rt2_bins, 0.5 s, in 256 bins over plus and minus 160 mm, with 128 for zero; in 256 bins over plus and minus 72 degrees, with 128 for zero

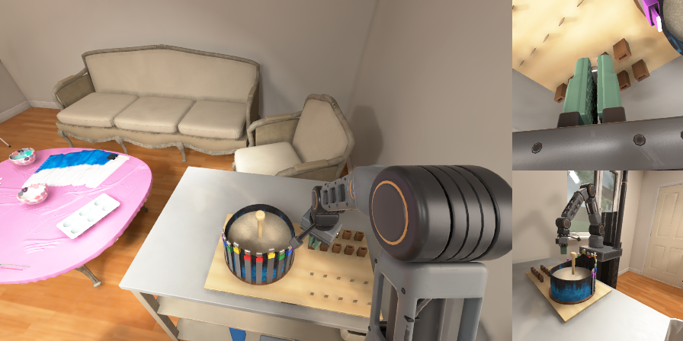R 437 67 947, 1 0 -100, 52 85 1, 5. Base. Camera 23 180 1574, 74 12 -66, 16 -99 0

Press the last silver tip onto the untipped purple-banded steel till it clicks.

0 133 169 145 128 128 148 254 128 128 128
